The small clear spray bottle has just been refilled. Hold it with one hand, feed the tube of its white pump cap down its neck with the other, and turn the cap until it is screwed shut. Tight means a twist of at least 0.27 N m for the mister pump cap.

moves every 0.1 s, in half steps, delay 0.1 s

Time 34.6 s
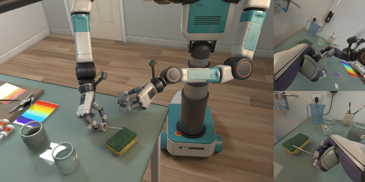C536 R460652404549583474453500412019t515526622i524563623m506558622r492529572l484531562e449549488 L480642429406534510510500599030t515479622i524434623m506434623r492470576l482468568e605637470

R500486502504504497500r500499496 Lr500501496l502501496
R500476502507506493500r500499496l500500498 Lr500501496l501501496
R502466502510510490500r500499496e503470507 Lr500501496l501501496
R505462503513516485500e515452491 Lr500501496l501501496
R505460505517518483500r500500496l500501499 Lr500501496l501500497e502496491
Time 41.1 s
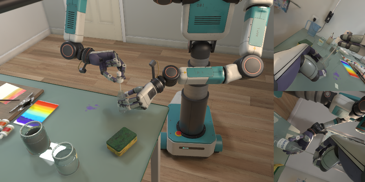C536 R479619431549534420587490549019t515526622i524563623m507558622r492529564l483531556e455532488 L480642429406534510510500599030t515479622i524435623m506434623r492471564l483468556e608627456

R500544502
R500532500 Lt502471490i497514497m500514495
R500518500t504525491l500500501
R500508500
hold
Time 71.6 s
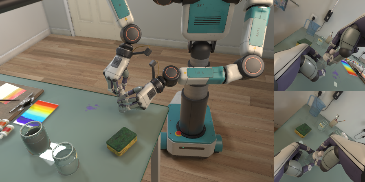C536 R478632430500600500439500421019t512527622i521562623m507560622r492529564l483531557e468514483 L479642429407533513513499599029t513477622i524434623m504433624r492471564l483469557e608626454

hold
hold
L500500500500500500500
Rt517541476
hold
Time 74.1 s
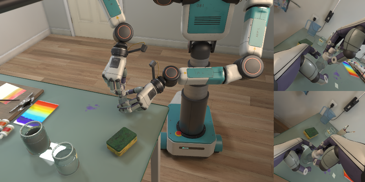C536 R478632429500600500465500406019t517527622i525565623m506557621r492528564l483531556e460518494 L480643429406534510511500599066t515493622i524412623m506412623r492469578l482468570e608627456

Rm500503502e464538535
Re459548542
Rt500512496m500502501e461554542
R502500500t500511497m501502501e463560542
Ri497487497e465564543 L500500500
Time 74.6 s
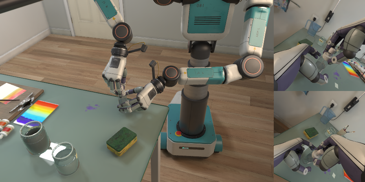C536 R478632429500600500465500406019t516528622i525565623m505558621r492528564l483531556e450531504 L480643429406534510511500599066t515493622i524412623m506412623r492469579l482467570e608627456

Rt500510497e469570540
Rt500511497e471574542
Rt500514496i497486496m500501501e477580539
Rt500510497i497488497m500502501e482578536
Rt500512496i497486496m500501501e489574529
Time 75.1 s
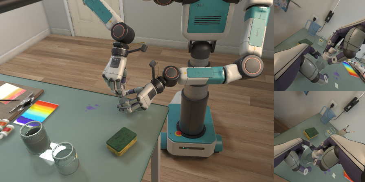C536 R478631429500600500465500406019t516527622i524565623m505558622r492528564l483531556e443551515 L480643429406534510511500599066t515493622i524412623m506412623r492469579l482467570e608627456

Rt500508498i498490498e492562524
Rt500503499i499496499m500501500 L506498501
Rt501500500i500501500r500500499 L514496499
R502500500t500499500r500500499 L524494497
R504500499m500502500r499500500 L534492496
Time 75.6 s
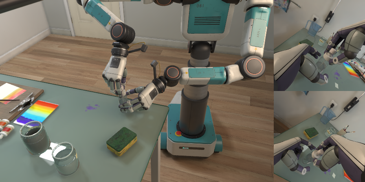C536 R478632429500600500465500406021t516526622i525567623m505558621r492528564l483531556e442559518 L483642428406534510511500599066t515493622i524412623m506412623r492469579l482467570e611628455

R506500497t499499500i500501500r499500500 L542488496
R507500497t500498500i500502500m500504501r500500499 L544484496e544492486
R506498497t500494500i500507500m500511501r500500503l500500502 L546478495e547486481
R504498497500502500500t500492500i500509500m501516501r500501506l500500509 L548472495e550486482
R500498500497502494500t499490500i499510500m501516501l500500506 L548468495e548484483
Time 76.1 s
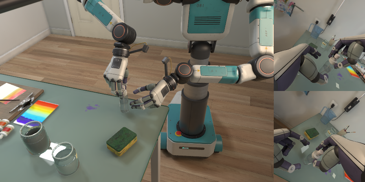C536 R480632429500600500464500407035t516521622i525573623m505569622r492529568l483531559e442554514 L495637427406534510510500599066t515493622i524412623m506412623r492469579l482467570e624626451

R498498500493502487500t499489500i499510499m501514500l499501509 L546466495e544482484
R496500503488506478500t500490500i499509500m500511500r499502505e500624575 L532474498
R497502507485508472500t500495500i500506500r499502505 L520482500
R495504505484508468500r500501503 L510492500
R496508501484508468500t500501500r500501503l501501502
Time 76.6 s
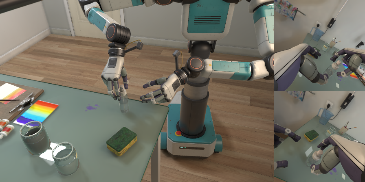C536 R479632429521597489459498409060t515509622i524585623m506585623r491531576l482532568e445583533 L503632427406534510511500599066t515493622i524412623m506412623r492469579l482467570e631623449

R496514501484508470500r500500502l501501502
R494520503484508470500l500501502
R495522505484510468500l500500502
R495526505484510468500
R495526505482510469500
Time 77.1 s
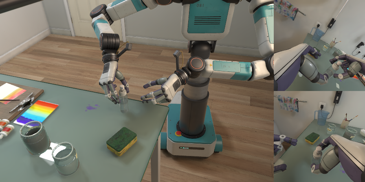C536 R479637429546584472451498413060t515510622i524585623m506585623r491531578l482532570e453599545 L503632426406534510511500599066t515493622i524412623m506412623r492469579l482467570e631623449

R495526505482510469500
R497524505484508468500
R497520505486508470500
R496510503490506481500
R500504500
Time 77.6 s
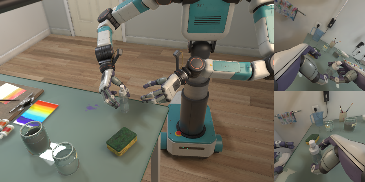C536 R478642429563565458444500417060t515510622i524585623m506585623r491531578l482532570e459605552 L503632426406534510511500599066t515493622i524412623m506412623r492469579l482467570e631623449

R502500500
R500500500500500500500
hold
Rt500501500m500499500
R502498502t500504500i500497500m500495500
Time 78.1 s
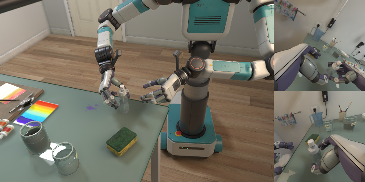C536 R478642429564564457444500417059t515510622i524585623m506585623r491531578l482532570e460605552 L503632426406534510511500599066t515493622i524412623m506412623r492469579l482467570e631623449

R505498503t500505500
R505498503i500497500m500495500
Ri500497500m500495500 L500500498
R500498502i500497500m500495500
Rt500502500i500497500m500495500
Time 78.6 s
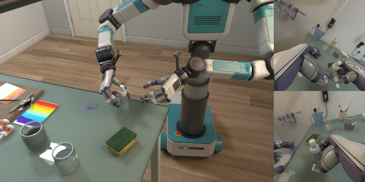C536 R479642429564564457444500417048t515515622i524580623m506577623r491531578l482532570e460606552 L503632426406534510511500599066t515493622i524412623m506412623r492469579l482467570e631623449

R500500502t500502500i500497500m500495500
Rt500503500i500497500m500495500
Ri500496500m500495500
Rt500503500i500494500m500496500
Rt500504500i500493500m500495500
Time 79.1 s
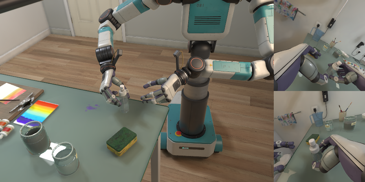C536 R479642430563564457444500417038t516519622i524575623m506569623r491531578l482532570e460605552 L503632426406534510511500599066t515493622i524412623m506412623r492469579l482467570e631623449

Rt499504500i500493500m500496500
Rt499501500i500493500m500498500
Rt499500500i500493500m500501500
Ri500493500
Rt501511498i499495499m500495499r500500499l501500500
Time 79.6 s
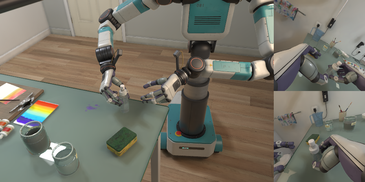C536 R479642430563564457444500417034t515518622i524566623m506568623r491531578l482532570e460605552 L503632426406534510511500599066t515493622i524412623m506412623r492469579l482467570e631623449

Rt502521495i499492498m500490497r500499496l501500497
Rt503529491i498489497m500487495l502499496
Ri498487497r500499496
Ri498486496m499488495r500499496l502500496
Rr500499496l501499496
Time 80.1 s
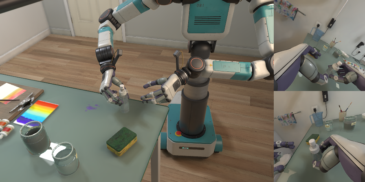C536 R479642430563564457444500417029t516521622i524566623m506566623r492530574l483531565e460605552 L503632426406534510511500599066t515493622i524412623m506412623r492469579l482467570e631623449

R500496500r500499496l501499496
R498494500i498487497r500499496l501499496
R490490502r500499496
R478486502500496500500r500499496l500500498
R462486503500492500500i498486497r500499496l500501498
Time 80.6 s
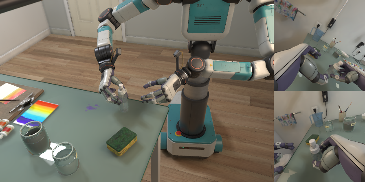C536 R477640430564564458445500416029t515521622i524566623m505566623r492528569l484530559e458602552 L503632426406534510511500599066t515493622i524412623m506412623r492469579l482467570e632623449

R446488506502488500500
R430490507500482500500t502526492r500500496l500501498
R420490509500480500500
R418494507500480500500 L500500500
R422498505500478500500 L502500498
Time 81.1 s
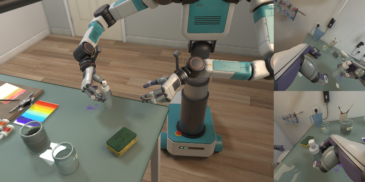C536 R458638432570565469459501409029t515521622i524565623m505566622r492528565l483531556e455600548 L503632426406534510511500599066t515493622i524412623m506412623r492469579l482467570e631623449

R424500506498478500500m500488496r500501498
R426504508498480500500
R432506507500482500500
R438508508500486500500
R452510507500490502500
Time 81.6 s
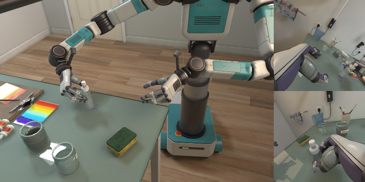C536 R438639434575564481476500403029t515521622i524565623m506565623r492529564l483531556e452601534 L503632426406534510510500599066t515493622i524412623m506412623r492469579l482467570e631623449

R469512506500494502500
R484510503
R494508501e495496493
R498506500502500500500
R500504500
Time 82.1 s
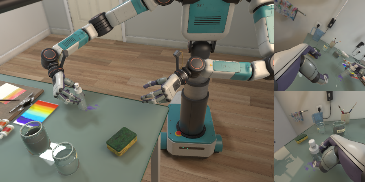C536 R434642435575564484479500402029t515521622i524565623m506565623r492529564l483531556e451601529 L503632426406534510511500599066t515493622i524412623m506412623r492469579l482467570e631623449

hold
hold
hold
Rt501515497i499492499m500494498
Rt500501500i500499500m500499500r500500499
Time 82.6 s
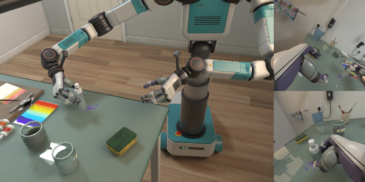C536 R434642435575564484479500402030t516521622i524565623m506565623r492529564l483531556e451601529 L503632426406534510511500599066t515493622i524412623m506412623r492469579l482467570e631623449

Rt500499500i500501500m500501500r500500501
Rr499500500
R500502502i500501500m500501500r500500499
Rt499500500i500501500m500502500r500500499
Rt499496500i500505500m500505500 L500498500
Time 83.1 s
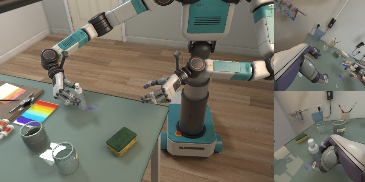C536 R434642435575564484479500402034t516518623i524567623m506567623r492529564l483531556e451601529 L503632426406534510510500599066t515493622i524412623m506412623r492469579l482467570e632623449

Rt499494499i499512499m500510500r500500503l500500506
Rt500493499i499514499m500512500r499501510l500500505
Rt500493500i500512499m500512500l500501507
Rt500492500i500510500m500511500l500500507
Rt500493500i500507500m500508500r500502505l500501508
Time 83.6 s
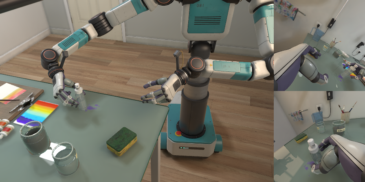C536 R434642435575564484479500402060t515509622i524584623m506583623r491530574l483531564e451601529 L503632426406534510511500599066t515493622i524412623m506412623r492469579l482467570e631623449

Rt500497500r500501503
Rr500501502
Rt500502500l500501502
hold
Rt500501500
hold
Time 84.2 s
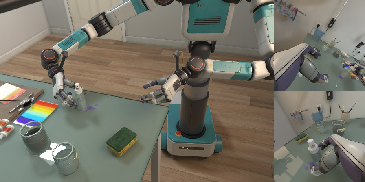C536 R434642435575564484479500402066t515507622i524588623m506588623r491531578l482532569e451601529 L503632426406534510511500599066t515493622i524412623m506412623r492469579l482467570e631623449

Rl500500501
hold
R498498500
R492494501
R481488506
R469482508
R461474509
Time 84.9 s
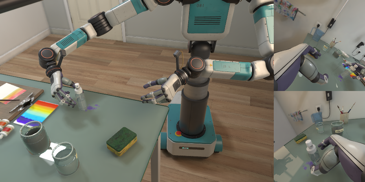C536 R430640436575564484479500402066t515507622i523588623m506588623r491531578l482532570e450600528 L503632426406534510511500599066t515493622i524412623m506412623r492469579l482467570e631623449

R462466515
R470454522
R477442531
R482436536
R486436533
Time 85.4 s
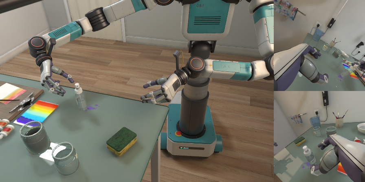C536 R422627443575564484478500402066t515507622i523588623m506588623r491531578l482532570e448593531 L503632427406534510511500599066t515493622i524412623m506412623r492469579l482467570e631623449

R488446525 L502500498
R493462516
R496478509e497488505
Re496490503
hold
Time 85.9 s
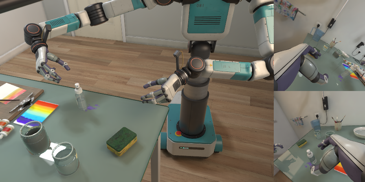C536 R420618447575564484479500402066t515507622i523588623m506588623r491531578l482532570e447589533 L503632426406534510510500599066t515493622i524412623m506412623r492469579l482467570e631623449

R499500504
hold
R500500502
hold
hold
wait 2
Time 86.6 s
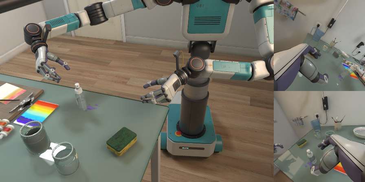C536 R419618447575564484479500402066t515507622i523588623m506588623r491531578l482532570e447589533 L503632426406534510511500599066t515493622i524412623m506412623r492469579l482467570e631623449

hold
hold
L500498502
hold
R500500500
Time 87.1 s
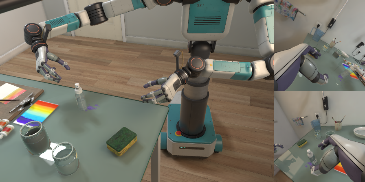C536 R420618447575564484479500402066t515507622i523588623m506588623r491531578l482532570e447589533 L503632426406534510510500599066t515493622i524412623m506412623r492469579l482467570e632623449

hold
hold
hold
hold
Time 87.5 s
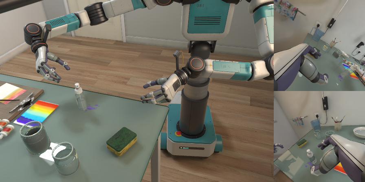C536 R420618447575564484479500402066t515507622i523588623m506588623r491531578l482532570e447589533 L503632426406534510511500599066t515493622i524412623m506412623r492469579l482467570e631623449

hold
hold
hold
hold
hold
hold
hold
hold
hold
hold
hold
hold
hold
hold
hold
hold
hold
hold
hold
hold
hold
hold
hold
hold
R502498500
hold
hold
hold
hold
hold
hold
hold
hold
hold
hold
hold
R500500500 L500500500
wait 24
R500498502 L500498502
hold
R502500498
R502500498 L502500500
hold
hold
L500498500
R500498502
R500498502
hold
hold
hold
hold
hold
hold
hold
hold
hold
hold
hold
hold
hold
hold
hold
R500500502
hold
hold
R500498500
hold
hold
hold
hold
hold
hold
hold
hold
hold
hold
hold
hold
hold
hold
hold
hold
R500498502
L500500500
L502500500
hold
hold
L500500500
R500500502
R500500502
hold
hold
hold
hold
hold
hold
hold
hold
hold
hold
L500498502
hold
hold
hold
hold
hold
hold
R502498500
done
